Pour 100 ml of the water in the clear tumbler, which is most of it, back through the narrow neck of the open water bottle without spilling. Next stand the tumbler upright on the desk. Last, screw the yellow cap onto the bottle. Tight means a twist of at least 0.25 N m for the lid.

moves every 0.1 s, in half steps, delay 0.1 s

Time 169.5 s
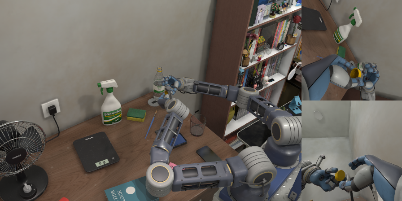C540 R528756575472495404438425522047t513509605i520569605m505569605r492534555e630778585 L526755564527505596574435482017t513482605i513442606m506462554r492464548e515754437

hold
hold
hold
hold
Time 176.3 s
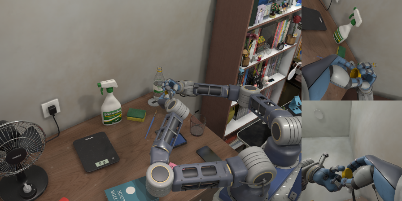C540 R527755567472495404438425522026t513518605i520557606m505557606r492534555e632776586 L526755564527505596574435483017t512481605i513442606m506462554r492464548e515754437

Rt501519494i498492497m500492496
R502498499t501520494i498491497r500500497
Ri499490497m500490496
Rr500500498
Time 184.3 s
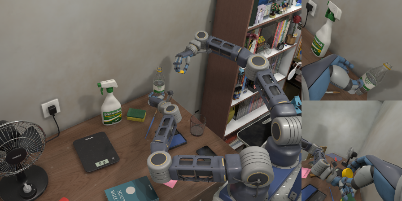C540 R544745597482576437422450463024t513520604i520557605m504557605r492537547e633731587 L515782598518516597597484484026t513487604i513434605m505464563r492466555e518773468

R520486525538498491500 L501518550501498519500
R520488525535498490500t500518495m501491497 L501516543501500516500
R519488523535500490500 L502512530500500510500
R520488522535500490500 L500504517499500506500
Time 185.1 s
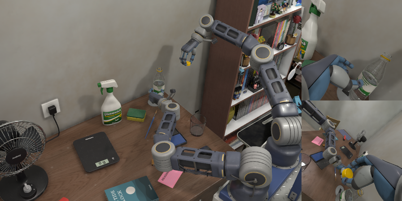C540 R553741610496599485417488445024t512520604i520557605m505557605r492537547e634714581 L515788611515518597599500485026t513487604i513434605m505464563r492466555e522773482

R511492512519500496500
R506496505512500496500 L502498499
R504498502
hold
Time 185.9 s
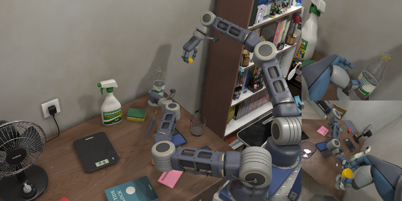C540 R555740614500600500417500444024t512520604i520557605m505557605r492537547e635709578 L515788611515518597599500485026t513487604i513434605m505464563r492466555e522773482

R502498496
Rt502519495i499490497m500490496
R500496497
hold
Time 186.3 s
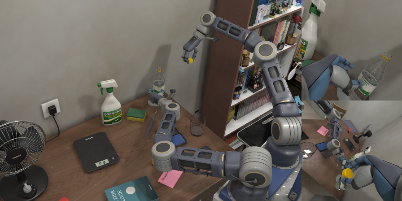C540 R556740614500600500417500444024t512520604i520556605m505557605r492537547e635709578 L515788611515518597599500485026t513487604i513434605m505464563r492466555e522773482

hold
hold
hold
hold
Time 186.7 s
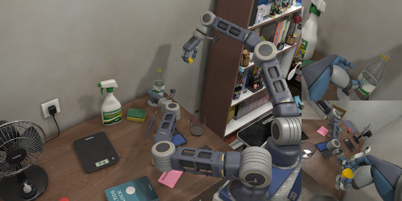C540 R555740614500600500417500444024t512520604i520556605m505557605r492537547e635709578 L515788611515518597599500485026t513487604i513434605m505464563r492466555e522773482

Li500500501
Lt500504501i501495501m499500506r500501503
Rt503519494 Lt500512501i502487501m499492524r500503516
Lt500519500i504482500m498469539r498484539
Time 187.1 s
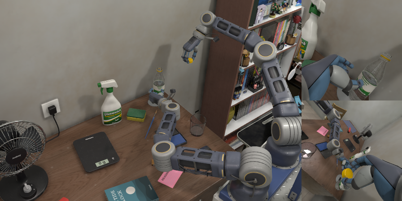C540 R555740614500600500417500444024t512520604i520556605m505557605r492537547e635709578 L515788611515518597599500485029t513489605i513431606m505464566r492467557e522773482

Lt500519498i503483498m499449535r497456544
Lt500514498m499453520r497443530
Li502496498m499475504r499456510
Lm500489500r501481500
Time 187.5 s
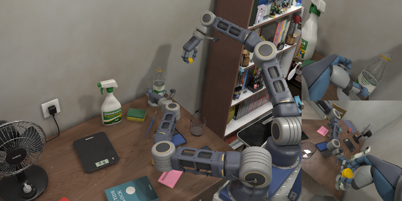C540 R555740614500600500417500444024t513520604i520556605m505557605r492537547e635709578 L515788611515518597599500485077t513508604i516414605m504421605r489433603e522773482

Lr501492499
hold
hold
hold
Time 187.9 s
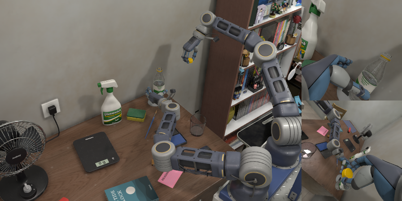C540 R555740614500600500417500444024t513520604i520556605m505557605r492537547e635709578 L515788611515518597599500485081t513511603i517415605m504411605r490411603e522773482

hold
hold
hold
hold
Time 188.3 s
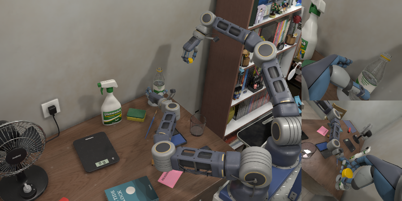C540 R555740614500600500417500444024t513520604i520556605m505557605r492537547e635709578 L515788611515518597599500485081t513511603i517415605m504410605r490410602e522773482

hold
hold
hold
hold
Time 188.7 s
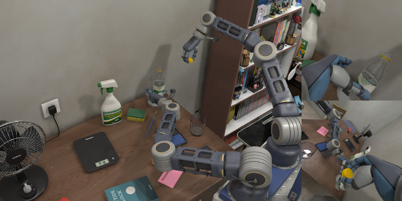C540 R555740614500600500417500444024t513520604i520556605m505557605r492537547e635709578 L515788611515518597599500485081t513511603i517415605m504410605r490410602e522773482

hold
hold
hold
hold
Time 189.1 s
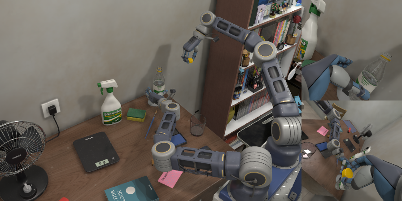C540 R555740614500600500417500444024t513520604i520556605m505557605r492537547e635709578 L515788611515518597599500485081t513511603i517415605m504410605r490410602e522773482

hold
hold
hold
hold
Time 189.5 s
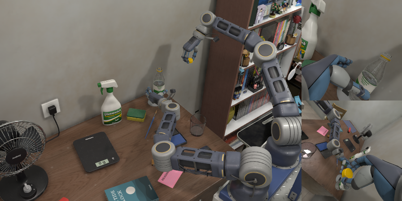C540 R555740614500600500417500444024t513520604i520556605m505557605r492537547e635709578 L515788611515518597599500485081t513511603i517415605m504410605r490410602e522773482

hold
hold
L503500508503498500500
L503504522e510500525
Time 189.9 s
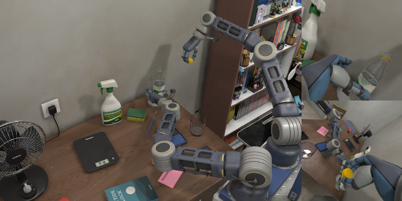C540 R555740614500600500417500444024t513520604i520556605m505557605r492537547e635709578 L515788611515518597599500485081t513511603i517415605m504410605r490410602e522773482

L506510540504500499500e517496542
L508512553507500500500e526506555
L510516559507500500500e532510560
L507512556506500498500e532498560
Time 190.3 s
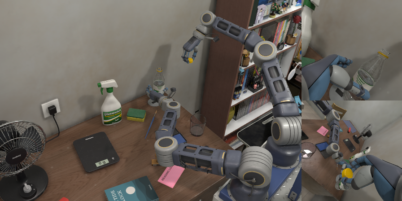C540 R555740614500600500417500444024t513520604i520556605m505557605r492537547e635709578 L516791621515514598599500485081t513511603i517415605m504410605r490410602e527775493

L508506546e528494551
L508502539e526496540
L505500535501498502500
L505496531
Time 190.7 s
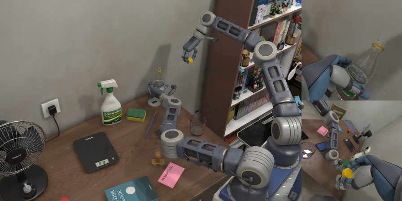C540 R555740614500600500417500444024t513520604i520556605m505557605r492537547e635709578 L518792632515512598599500485081t513511603i517415605m504410605r490410602e533774503

L506498523500500500500
L505498514
L502498506
Li500495498
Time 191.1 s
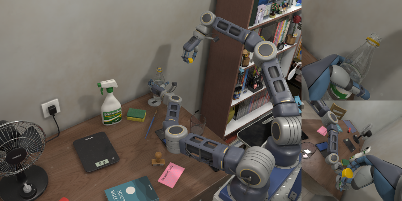C540 R555740614500600500417500444024t513520604i520556605m505557605r492537547e635709578 L518792636515512598599500485081t513511603i518415605m504410605r490410602e536773507

hold
Li500494498
Lt500499500
Li500496499
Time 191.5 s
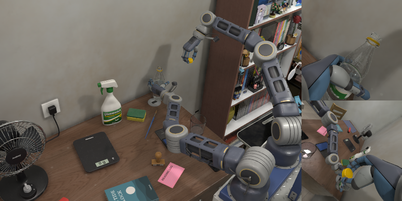C540 R555740614500600500417500444024t513520604i520556605m505557605r492537547e635709578 L518792636515512598599500485081t513511603i517412604m504410605r490410602e536773507

Li501500500
Li500502501
hold
hold
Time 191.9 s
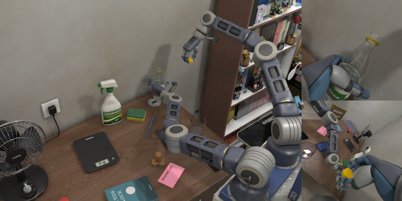C540 R555740614500600500417500444024t513520604i520556605m505557605r492537547e635709578 L518792636514512598599500485081t513510603i518410604m504410605r490410602e536773507

hold
Lt500497501i500502501m500502500r500502500
Lt500490502i500505501m500505500r500505500
Rt502520495i498489497 Lt500490501
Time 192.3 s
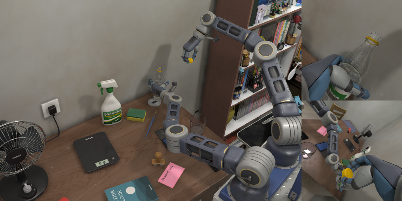C540 R555740614500600500417500444024t513520604i520556605m505557605r492537547e635709578 L518792636514512598599500485081t513510603i518411604m504411605r490410602e536773507

Lt500497501i500505501m500504500r500504500
Li500505500m500504500r500504500
Lm500505500r500504500
Li500503500r500504500
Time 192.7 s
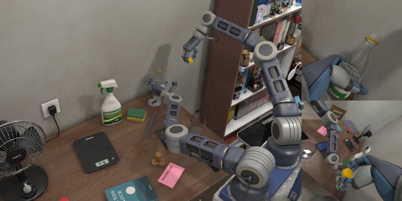C540 R555740614500600500417500444024t513520604i520556605m505557605r492537547e635709578 L518792636514512598599500485075t513504605i518418606m504416605r490416602e536773507

Li500504500m500505500r500504500
Li500504500m500505500r500504500
Lm500505500r500504500
Li500503500m500505500r500504500
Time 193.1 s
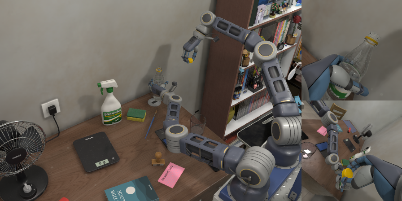C540 R555740614500600500417500444024t513520605i520556605m505557605r492537547e635709578 L518792636514512598599500485070t513506605i517424606m504423605r490422602e536773507

Li500504500m500505500r500504500
Lm500505500r500504500
Li500504500m500505500r500504500
Li500504500m500505500r500504500
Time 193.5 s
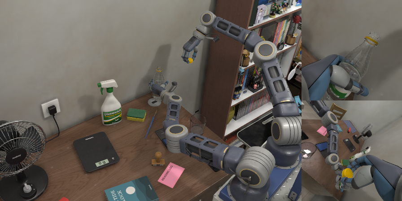C540 R555740614500600500417500444024t513520605i520556605m505557605r492537547e635709578 L518792636514512598599500485065t513506605i517427606m504428605r490426602e536773507

Li500504500m500505500r500505500
Li500499500m500505500r500505500
Lm500505500r500505500
Lm500503500r500505500
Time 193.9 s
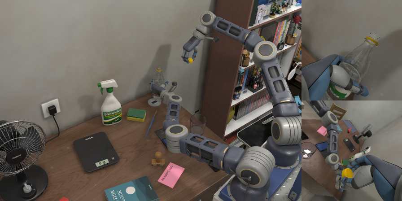C540 R555740614500600500417500444024t513520605i520556605m505557605r492537547e635709578 L518792636514512598599500485062t513506604i517429606m504434606r490432602e536773507

Lt500493501i500505499m500501499r500501500
Lt500483502i500510499m500503499r500502499
Lt500475502i500513499m500505498r500503499
Lt500480501m500507498r500504499
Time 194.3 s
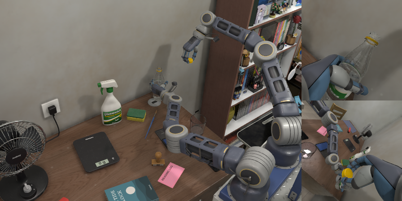C540 R555740614500600500417500444024t513520605i520556605m505557605r492537547e635709578 L518792636514512598599500485053t513500605i517433605m504435605r490433602e536773507

L500496497t500483500i500511499m500509498r500505499
L500490497i500512499m500510498r500506499
R498500494 L504482492
R495500489 L509472484i500509499r500506500
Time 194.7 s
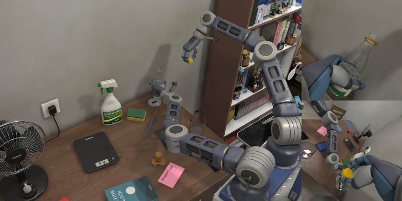C540 R555740614500600500417500444024t513520605i520556605m505557605r492537547e635709578 L518792636514512598599500485044t513493606i518436605m504437605r490434602e536773507

R486502480e501504502 L515464472
R478504472 L521458461
R469506463 L529462448497500500500r500506499
R466508458 L535468439
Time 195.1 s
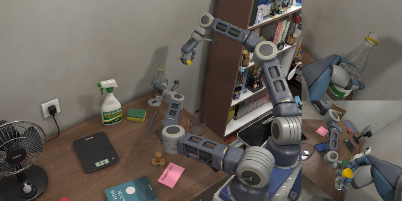C540 R552741610500600500417500444024t513520605i520556605m505557605r492537547e635709578 L521786631514512598599500486043t513493606i518437605m504438605r489436602e531769501

R466508458 L539478434e470494450
R466508458 L539484431e473504448
R469510463 L541490430
R475510471 L539492431
